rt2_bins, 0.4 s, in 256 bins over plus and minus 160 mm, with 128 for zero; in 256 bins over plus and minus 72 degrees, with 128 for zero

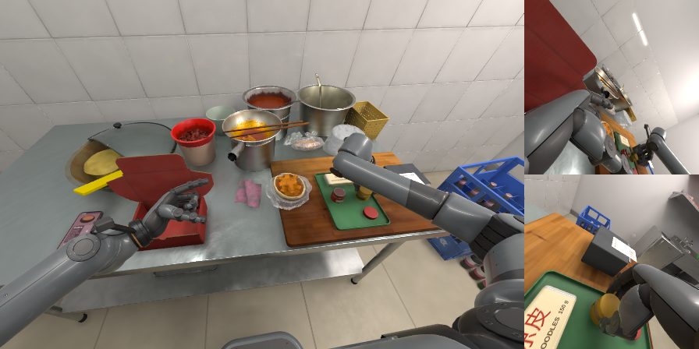R 536 -451 76, 2 0 -100, -26 -97 0, 39, tips 15 19 123, 26 73 125, 6 74 124, -14 42 56. L 440 94 232, 1 -100 0, -99 -1 11, 71, tips 17 13 122, 29 -105 123, 6 -44 75, -13 -40 67. Base. Head -8 46. Camera 129 -11 629, 69 -10 -72, -14 -99 0

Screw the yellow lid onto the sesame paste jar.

0 127 128 128 128 128 98 192 128 128 128 128 128 128 128 128 128 128 128 128 128 128 128 128 128 128 67 128 128 128 128 128 128 128 128 128 128 128 128 128 128 128 128 128
